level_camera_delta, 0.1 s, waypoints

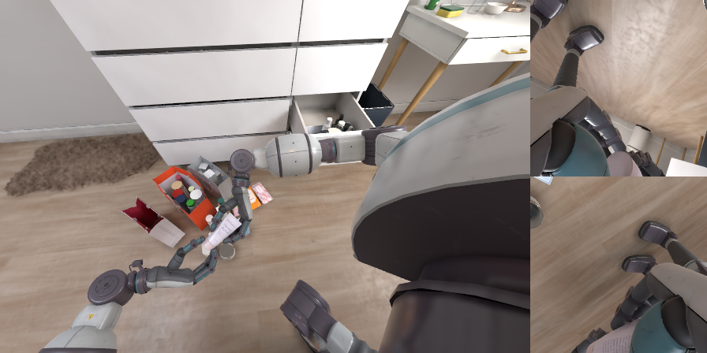R -150 601 192, -64 18 -75, 63 67 -38, 38, tips 18 27 153, 30 84 154, 7 87 155. L -195 614 146, 65 -17 74, -67 -59 46, 32, tips 23 -31 153, 29 -84 155, 6 -81 154. Camera 1023, 0 82 58, 100 0 0

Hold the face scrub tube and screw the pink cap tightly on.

R501501499500500500486t505524495i499487497m501490496 L498500501503498503485t498478494i499516496m500507498
